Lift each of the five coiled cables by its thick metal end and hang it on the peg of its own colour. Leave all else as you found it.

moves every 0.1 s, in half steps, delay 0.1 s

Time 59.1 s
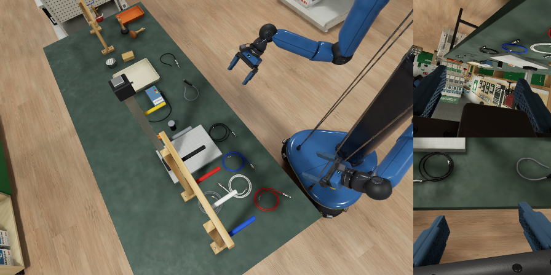C561 R510737454441575471440482578094e620712453 L574742341436551558436507424094e670711361

hold
R497492490500496504500 L498494496498500500500
R491478473497492510500 L495484487496498502500
R488462450494488517500 L491472477492498503500
R486448432491482525500 L487462468488498503500
R486440424491480529500 L488458464486496502500
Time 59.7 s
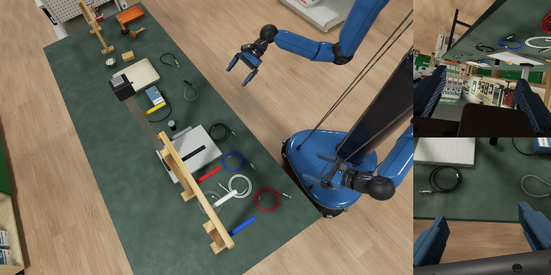C561 R507731446436568465436478574094e620712453 L572738337435553555437502423094e669711360

R491436422489480529500 L488456464486494502500
R497432423489480529500 L488454466486496502500
R503428424486480531500 L488454466485496504500
R509426424484480530500 L488456464485496504500
R512424427485482528500 L486456464486496502500
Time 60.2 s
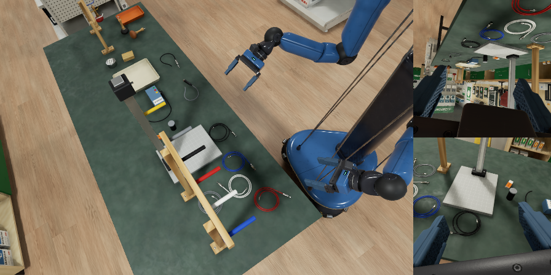C561 R506713425429544445431467564094e623712452 L569725327431558544440489421094e664712357

R518422428485482528500 L486456464486496502500
R524420430483482528500 L488454464486496502500
R528416435481484528500 L488454464486496502500
R533414437479486528500 L488456466485494504500
R539414440479486528500 L488456466485496504500
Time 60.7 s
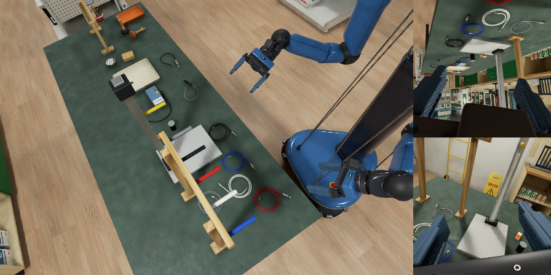C561 R512693407430518431431459559094e626712452 L566714318429561534443478421094e658712350

R544412445477484526500 L488454464486496502500
R550410451475486525500 L488454464486496502500
R553410456475488525500 L488454464485496504500
R557412462473488523500 L488456464485494504500
R558414470474488519500 L489458469488496503500
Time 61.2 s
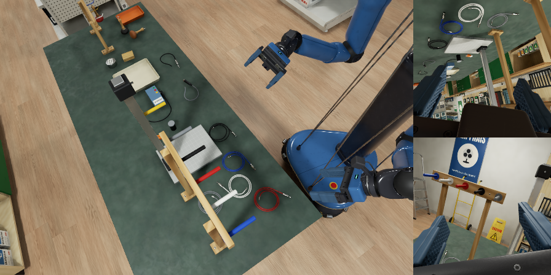C561 R526665391440482422434455561094e630712454 L562700307425563521448464423094e651711342

R547432479478490514500 L491464477490498501500
R532456487485494510500 L494476483492498501500
R517476496491496505500 L497488492496498502500
hold
L500498500
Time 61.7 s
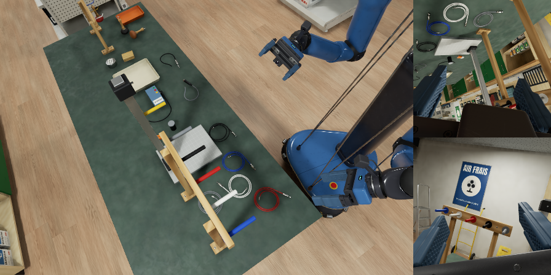C561 R535652387448465422434458563094e632712456 L560694302424563515450458424094e646710337

R500500500
hold
R500502500 L500504500
R500512500e500512500 L500512500e500512500
R500526500e500526500 L500524500e500526500
R500536500e500536500 L500536500e500536500
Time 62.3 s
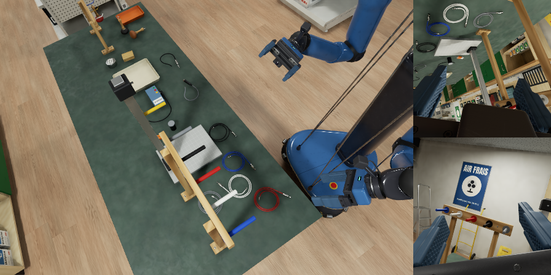C561 R535654387448465422434458563094e632712456 L560696302424563515450458424094e646711337

R500544500e504540500 L500544500e504540504
R500550500e506540503 L500550500e505542507
R500546500e504540500 L500546500e504542504
R502540500e500540500 L500540500e500540500
R502538500e500540500 L500538500e500540500
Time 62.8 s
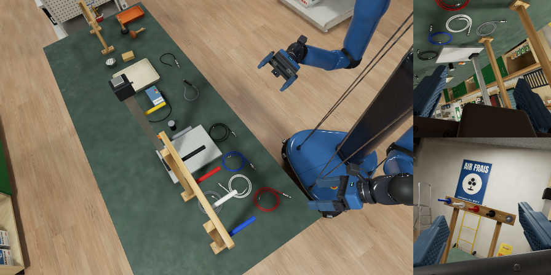C561 R535667387448465422434458563094e633723456 L560708302424563515450458424094e647722338

R500540500e500540500 L500538500e500540500
R500536500e498540500 L500536500e500540500
R500536500e498540500 L500536500e500540500
R500538500e500540500 L500538500e500540500
R500540500e500540500 L502540500e500540500
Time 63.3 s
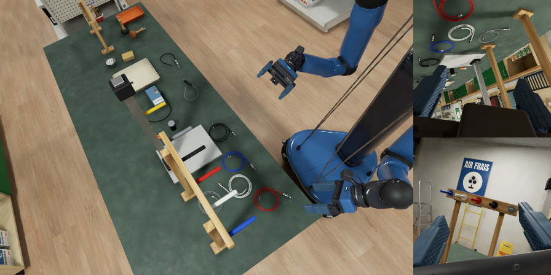C561 R535678387448465422434458563094e633734456 L560719302424563515450458424094e646733338

R500538500e500540500 L502538500e500540500
R500538500e500540500 L500538500e500540500
R500536500e500540500 L500538500e498540500
R500538500e500540500 L500538500e500540500
R500538500e500540500 L500536500e498540500
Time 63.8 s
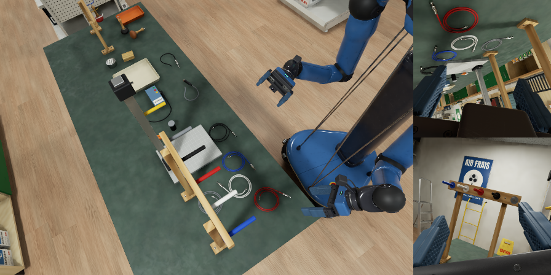C561 R535688387448465422434458563094e633745456 L561730302424563515450458424094e646744338

R500532500e496540500 L500530500e494538495
R500518500e494532497 L500518500e495530493
hold
hold
hold
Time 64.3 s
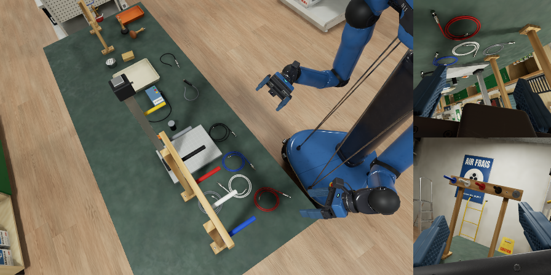C561 R535694387448465422434458563094e632754455 L560735302424563515450458424094e645752337

hold
L500502500
R500498504500500502500 L496502502498500500460
R498484518497500506500 L486502500492504497460
R494466536493502507500 L474500499487510494460
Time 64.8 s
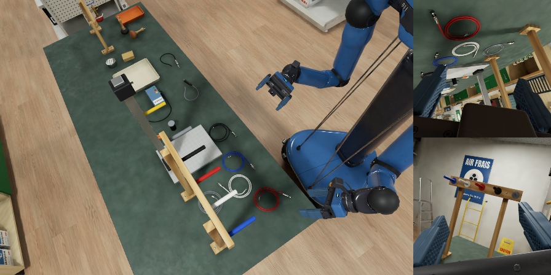C561 R535693388448464422435458563094e632754455 L560736302424564514450457425094e645752337

R490448553491502511500 L460500499479516492460
R489436565490500517500 L450502500473520491460
R490434571490500519500 L446500500473520489465
R490434571490502517500 L446500500473520489500
R492434570490502517500 L446498500471520491500
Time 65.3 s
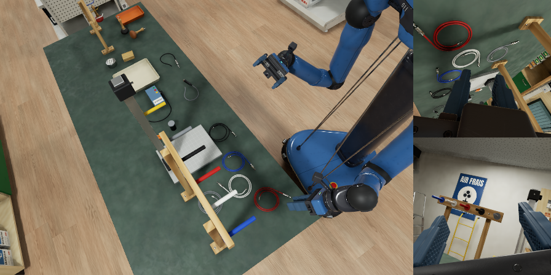C561 R532678405453451426441455567094e625754452 L547736302432573511435448445027e634749331

R495440564490502517500 L446498500471520491500
R497456546493502511500 L446498498471520489500
R497474526495500506500 L446500498473520489500
R499488512498500504500 L446500498473520491500
L446498498471520491500
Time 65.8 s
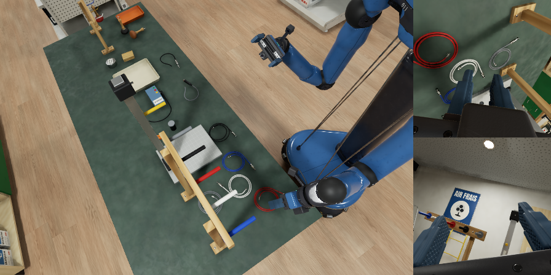C561 R531666417458442430447453571094e615754453 L532736301442581503421445474026e619742328

L446496498471520491500
L446496498471520491500
L446498500473520489500
L446498498473520489500
L446496498471520491500
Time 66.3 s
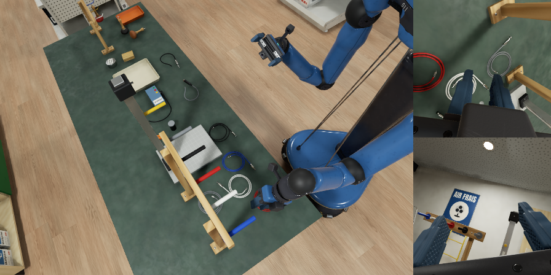C561 R531666418458442430447453571094e615754453 L516736301450586491413451505026e606734329

L446496498471520491500
R502500500 L444496498471520491500
L444496498473520491500
L446496498473520491500
L444496498471520491500
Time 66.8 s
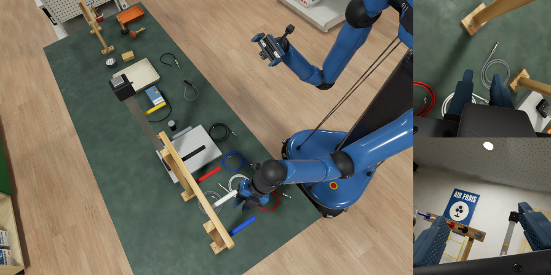C561 R531666417458442430447453571094e615754453 L501735300456587477413465535026e594725332

L444496496471520491500
L444496498471520491500
L444496498473520491500
L446494498473520491500
L452494497475518491500
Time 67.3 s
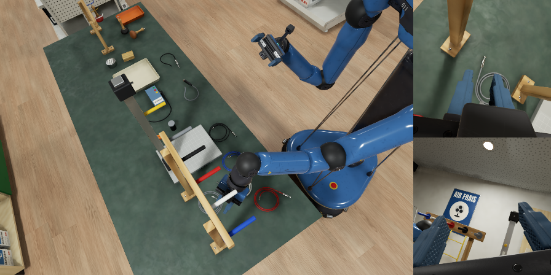C561 R531666417458442430447453571094e615754453 L485734299459583462420486558026e584714336

L460496499479516494500
L472496499486510496500
L484498498492506497500
L494498499
hold
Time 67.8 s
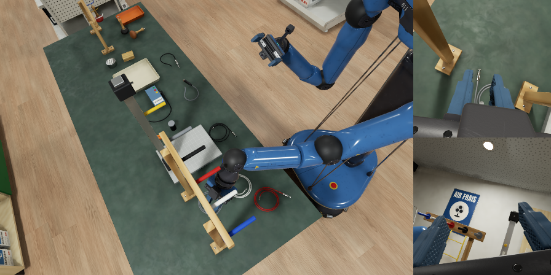C561 R531666418458442430447453571094e615754453 L477733299459579454426500567026e578704338

hold
hold
R500500500 L500502500
R500508500e500510500 L500508500e500510500
R500520500e500522500 L500520500e500524500
R500534500e500534500 L500534500e500536500
